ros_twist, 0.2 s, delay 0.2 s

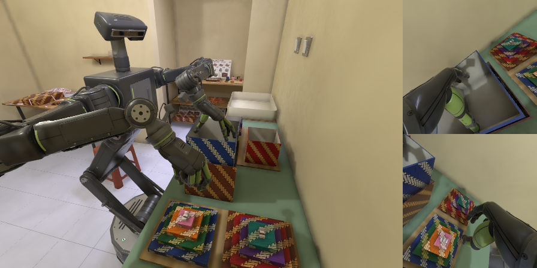R 454 -382 237, -1 0 -100, 100 0 -1, 38, tips 15 20 124, 24 74 126, 6 73 125, -10 40 66, -22 39 60. L 457 -123 245, -3 0 -100, -100 -3 3, 96, tips 4 20 118, 21 -106 124, 3 -134 117, -13 -107 122, -28 -104 102. Base. Camera 574 -729 581, -22 85 -47, 97 25 0

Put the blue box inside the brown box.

right_twist: {linear: {x: 0.000, y: 0.000, z: 0.000}, angular: {x: 0.00, y: 0.00, z: 0.00}}
right_gripper: {position: 0.038}
right_thumb: {thumb_x: 0.000, thumb_y: 0.000, thumb_z: 0.000}
right_index: {index_x: 0.000, index_y: 0.000, index_z: 0.000}
right_middle: {middle_x: 0.000, middle_y: 0.000, middle_z: 0.000}
right_ring: {ring_x: 0.000, ring_y: 0.000, ring_z: 0.000}
right_little: {little_x: 0.000, little_y: 0.000, little_z: 0.000}
left_twist: {linear: {x: -0.001, y: 0.002, z: -0.167}, angular: {x: 0.00, y: 0.00, z: 0.00}}
left_gripper: {position: 0.096}
left_thumb: {thumb_x: 0.000, thumb_y: 0.000, thumb_z: 0.000}
left_index: {index_x: 0.000, index_y: 0.000, index_z: 0.000}
left_middle: {middle_x: 0.000, middle_y: 0.000, middle_z: 0.000}
left_ring: {ring_x: 0.000, ring_y: 0.000, ring_z: 0.000}
left_little: {little_x: 0.000, little_y: 0.000, little_z: 0.000}
cmd_vel: {linear: {x: 0.000, y: 0.000}, angular: {z: 0.00}}
